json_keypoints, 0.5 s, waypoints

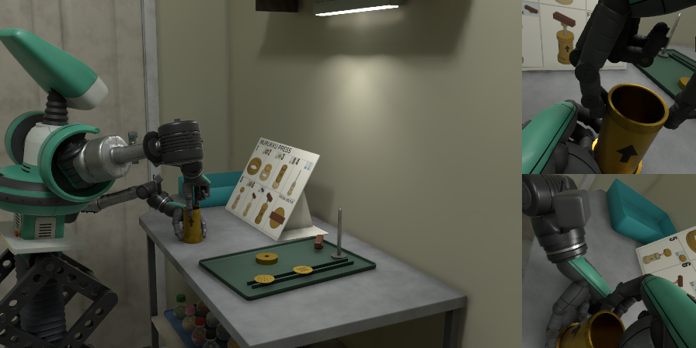R 416 -96 950, 0 0 -100, 62 79 0, 49, tips 15 10 125, 24 74 126, 6 74 125, -10 40 66, -22 39 60. L 415 -94 865, -15 -72 -68, -98 21 0, 39, tips 15 -9 124, 15 -82 125, 6 -45 63, -10 -43 56, -22 -42 51. Base. Camera -368 -1594 1424, 56 80 -21, 82 -57 0
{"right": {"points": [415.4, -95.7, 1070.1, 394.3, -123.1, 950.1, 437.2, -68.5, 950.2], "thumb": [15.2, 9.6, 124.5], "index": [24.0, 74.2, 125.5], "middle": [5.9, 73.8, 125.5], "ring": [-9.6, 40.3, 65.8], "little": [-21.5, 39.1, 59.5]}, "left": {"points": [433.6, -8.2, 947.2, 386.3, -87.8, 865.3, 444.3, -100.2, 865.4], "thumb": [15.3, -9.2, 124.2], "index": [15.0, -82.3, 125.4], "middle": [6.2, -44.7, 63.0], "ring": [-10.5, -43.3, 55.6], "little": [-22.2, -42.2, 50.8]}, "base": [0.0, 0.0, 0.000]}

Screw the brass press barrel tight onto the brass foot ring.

{"right": {"points": [416.5, -97.2, 1068.2, 390.5, -101.0, 948.4, 441.2, -94.5, 948.1], "thumb": [16.3, 29.2, 122.0], "index": [22.8, 62.2, 123.4], "middle": [6.0, 63.7, 122.3], "ring": [-9.6, 40.3, 60.7], "little": [-20.2, 39.1, 55.6]}, "left": {"points": [433.6, -8.7, 947.6, 393.9, -89.5, 865.2, 437.0, -98.9, 865.4], "thumb": [16.6, -33.4, 121.2], "index": [17.0, -59.5, 121.8], "middle": [6.2, -43.7, 64.2], "ring": [-10.7, -43.7, 55.4], "little": [-21.8, -42.1, 50.8]}, "base": [0.0, -0.4, 0.000]}
